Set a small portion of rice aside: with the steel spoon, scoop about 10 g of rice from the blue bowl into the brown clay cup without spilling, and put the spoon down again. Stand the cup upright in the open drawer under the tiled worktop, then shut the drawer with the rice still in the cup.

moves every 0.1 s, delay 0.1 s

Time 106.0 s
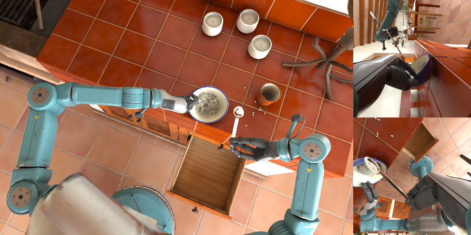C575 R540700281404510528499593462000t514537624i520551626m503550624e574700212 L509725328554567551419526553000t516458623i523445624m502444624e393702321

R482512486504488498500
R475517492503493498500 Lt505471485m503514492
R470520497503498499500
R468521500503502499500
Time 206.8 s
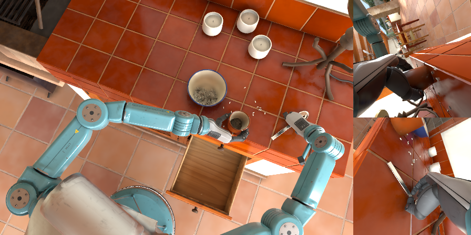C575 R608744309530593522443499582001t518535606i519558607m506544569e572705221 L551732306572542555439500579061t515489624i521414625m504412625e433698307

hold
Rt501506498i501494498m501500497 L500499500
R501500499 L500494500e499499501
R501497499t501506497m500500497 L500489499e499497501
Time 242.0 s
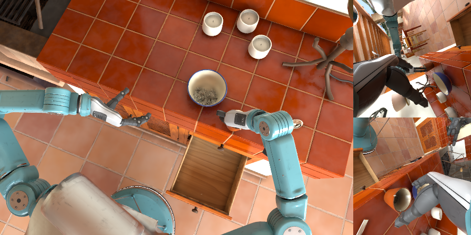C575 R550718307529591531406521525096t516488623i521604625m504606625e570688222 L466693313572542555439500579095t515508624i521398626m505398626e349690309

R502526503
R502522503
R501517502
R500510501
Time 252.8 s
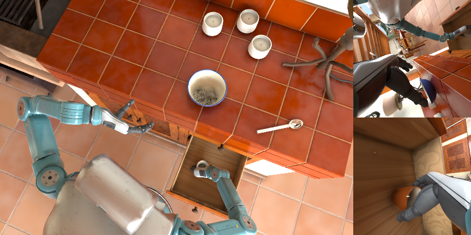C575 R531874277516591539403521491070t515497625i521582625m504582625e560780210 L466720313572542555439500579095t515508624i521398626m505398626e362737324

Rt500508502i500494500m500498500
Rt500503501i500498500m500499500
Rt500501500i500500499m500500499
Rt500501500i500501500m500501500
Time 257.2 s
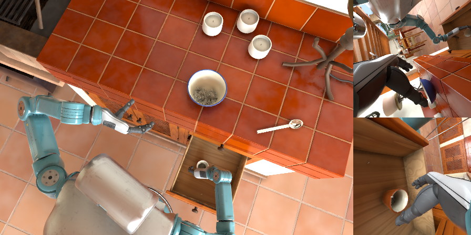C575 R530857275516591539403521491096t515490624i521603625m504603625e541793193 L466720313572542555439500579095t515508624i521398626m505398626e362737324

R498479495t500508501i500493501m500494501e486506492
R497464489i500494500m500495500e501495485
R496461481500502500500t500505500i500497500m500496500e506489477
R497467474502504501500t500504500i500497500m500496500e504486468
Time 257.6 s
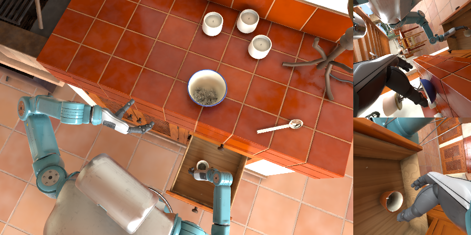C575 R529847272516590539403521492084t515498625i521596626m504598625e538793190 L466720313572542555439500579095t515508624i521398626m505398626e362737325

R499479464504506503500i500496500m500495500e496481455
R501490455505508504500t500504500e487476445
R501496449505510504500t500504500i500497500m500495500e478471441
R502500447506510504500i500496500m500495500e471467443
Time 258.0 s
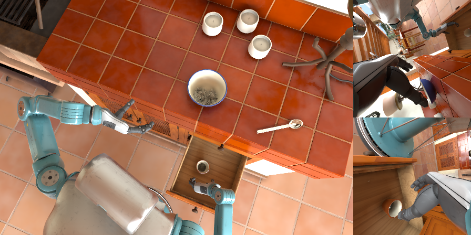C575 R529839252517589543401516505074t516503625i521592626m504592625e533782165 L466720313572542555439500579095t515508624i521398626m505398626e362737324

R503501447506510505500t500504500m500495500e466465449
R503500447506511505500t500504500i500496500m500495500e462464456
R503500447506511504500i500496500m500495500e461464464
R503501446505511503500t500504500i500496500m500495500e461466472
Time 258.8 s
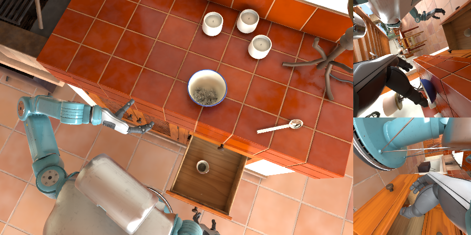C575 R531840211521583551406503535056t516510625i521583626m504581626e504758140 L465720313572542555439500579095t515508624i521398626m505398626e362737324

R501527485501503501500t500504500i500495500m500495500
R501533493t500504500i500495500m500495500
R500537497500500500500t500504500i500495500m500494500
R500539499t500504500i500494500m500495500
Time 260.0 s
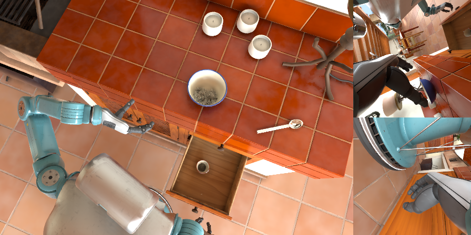C575 R531871205522583552408500539019t515526625i521562626m504559626e496782157 L465720313572542555439500579095t515508624i521398626m505398626e362737325

Rt500506500i500493500m500494500
R500500500t500506500i500493500m500494500
Rt500506500i500493500m500495500
Rt500506499i500495499m500497499
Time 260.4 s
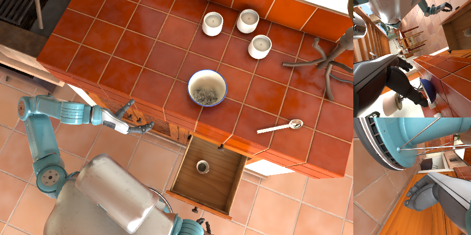C575 R531871205522583552408500539004t515534625i521554626m504552626e496782157 L466720313572542555439500579095t515508624i521398626m505398626e362737325

Rt500506499i500496499
R502501504501500500500t500506500
R503502508e507500500
R504501511t500504500e510500499
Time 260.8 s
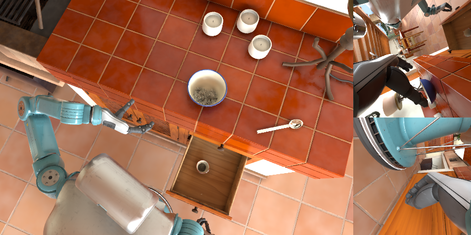C575 R531871206522582552408500539000t515539625i521551626m504551625e496782157 L466720313572542555439500579095t515508624i521398626m505398626e362737325

R505500512t500504499i500497499m500499500e510500499
R506500513t501514494i499490496m500495498e510501500
R505500513t501508497i499494498m500497499e510500500
R505500513t501503499i500497499m500499500e510500500
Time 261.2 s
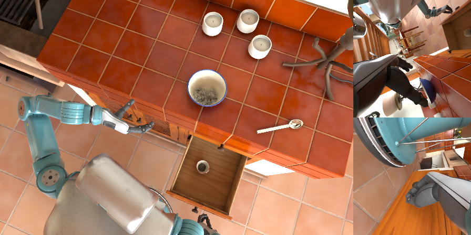C575 R534871212522582552408500539000t515542624i521551626m504549624e502783157 L466720313572542555439500579095t515508624i521398626m505398626e362737325

R505500513e510501501
R505500513t501502499
R505499514
R508499519501500499500t500503499
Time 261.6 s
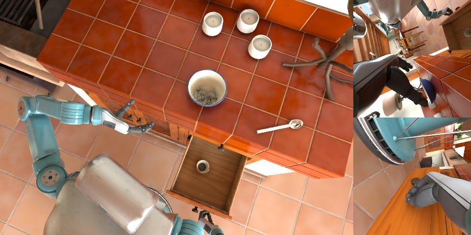C575 R536871217522583552408499539000t515541624i521551626m504549625e505783158 L465720313572542555439500579095t515508624i521398626m505398626e362737325

R510500524
R512500528
R513499532
R514499535
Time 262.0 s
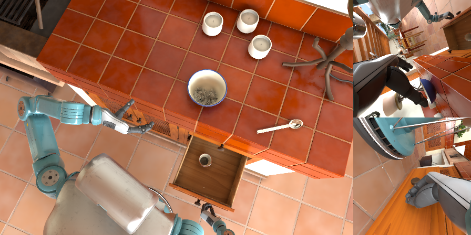C575 R540871228522582553408500539000t515541624i521550626m504548624e510787163 L466720313572542555439500579095t515508624i521398626m505398626e362737325

R515499536m500501500
R515500537
R515500537
R515499536
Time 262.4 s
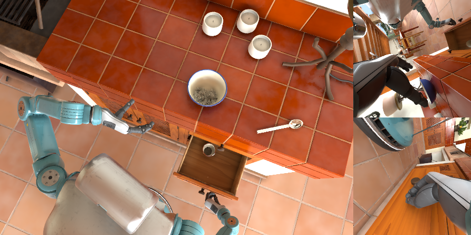C575 R546872241522582553408500539000t515541624i521550626m504549624e515791169 L466720313572542555439500579095t515508624i521398626m505398626e362737325

R515499536
R515499536
R515499537
R515499536
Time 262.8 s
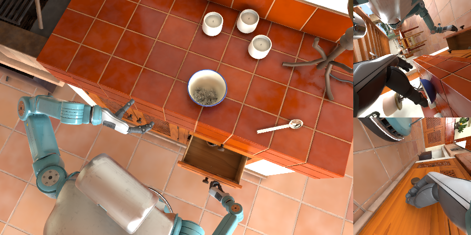C575 R552872255522582553408500539000t515541624i521550626m504549624e522795178 L466720313572542555439500579095t515508624i521398626m505398626e362737325

R515499536
R514499536
R514500537
R515500536
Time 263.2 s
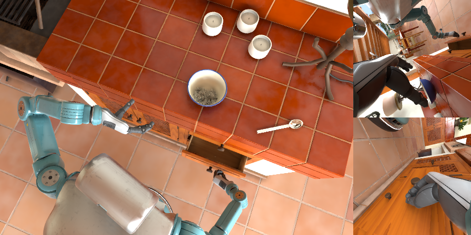C575 R558871270522582553408500539000t515541624i521550626m504549624e528798191 L466720313572542555439500579095t515508624i521398626m505398626e362737325

R514499534
R512499530
R510499526
R508499520
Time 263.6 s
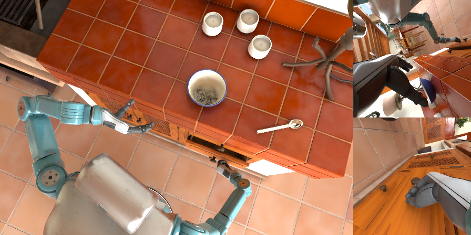C575 R563871283522582553408500539000t515541624i521550626m504549624e534798204 L466720313572542555439500579095t515508624i521398626m505398626e362737325

R506499515
R505500512
R504500511
R504500509
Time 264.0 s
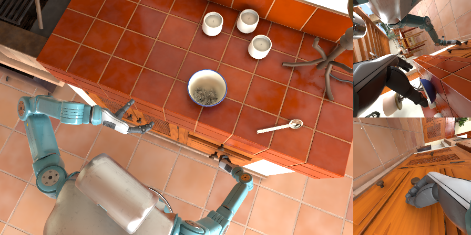C575 R566871289522582553408500539000t515541624i521550626m504549624e537797212 L466720313572542555439500579095t515508624i521398626m505398626e362737325

R504500509
R504500509
R503500508
R503499507
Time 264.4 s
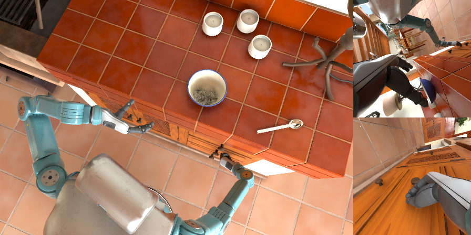C575 R567872292521582552408500538000t515541624i521550626m504548623e538796216 L465720313572542555439500579095t515508624i521398626m505398626e362737325

hold
hold
R501498498
R498498490
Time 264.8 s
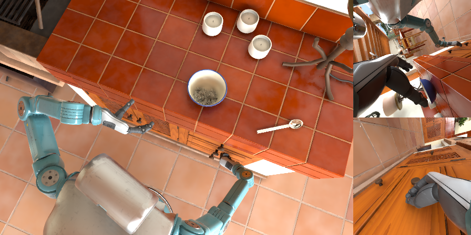C575 R567871292522582553408500539000t515541624i521550626m504549624e538796215 L466720313572542555439500579095t515508624i521398626m505398626e362737325

R491497476500500500500t500502499i500499499m500502501
R486493466t500499500i500502500m500504501
R486480464t500492500i500510500m500509500
R487468467t500498500i500504500m500505500
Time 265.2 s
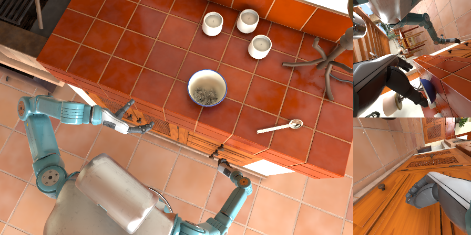C575 R562867280522582553408500539000t515539624i522553625m504553625e534797199 L466720313572542555439500579095t515508624i521398626m505398626e362737325

R488461470t501493500i500508500m500508500e490493455
R489458472t501498500i500503500m500503501
R490460475t500492500i500508500m500508500
R491464478t500498500i500503500m500503500
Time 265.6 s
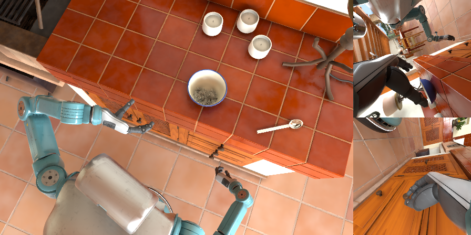C575 R558852269523582553408501539010t515534624i522560625m504559625e530795184 L466720313572542555439500579095t515508624i521398626m505398626e362737324

R493473483t500493500i500507500m500507500
R496482489t500490500i500510500m500510500
R498492495t500488500i500511500m500511500
hold
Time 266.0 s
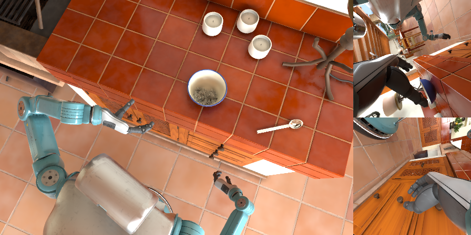C575 R555842263522582553408500539029t515525624i522569625m504569625e529790174 L466720313572542555439500579095t515508624i521398626m505398626e362737324

R500500500t500496500
hold
hold
hold
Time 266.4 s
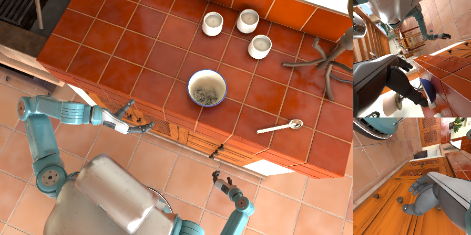C575 R555841263522582553408500539040t515519624i522574625m504574625e529790174 L466720313572542555439500579095t515508624i521398626m505398626e362737324

hold
hold
hold
hold
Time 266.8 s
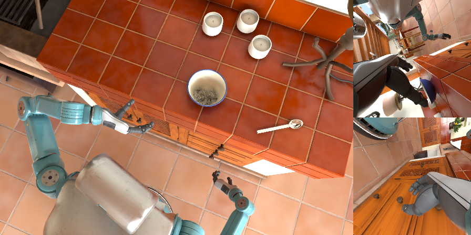C575 R555841263522582553408500539040t515519624i522574625m504574625e529790174 L466720313572542555439500579095t515508624i521398626m505398626e362737324

hold
hold
hold
hold
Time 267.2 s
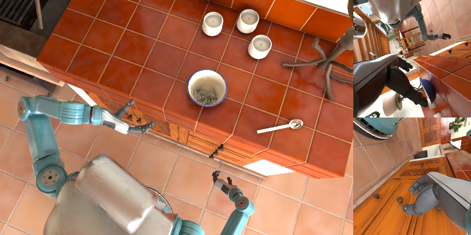C575 R555841263522582553408500539040t515519624i522574625m504574625e529790174 L466720313572542555439500579095t515508624i521398626m505398626e362737324

hold
hold
hold
hold
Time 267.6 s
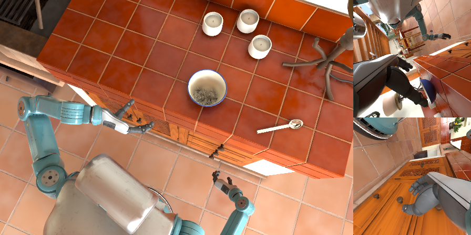C575 R555841263522582553408500539040t515519624i522574625m504574625e529790174 L466720313572542555439500579095t515508624i521398626m505398626e362737324

done
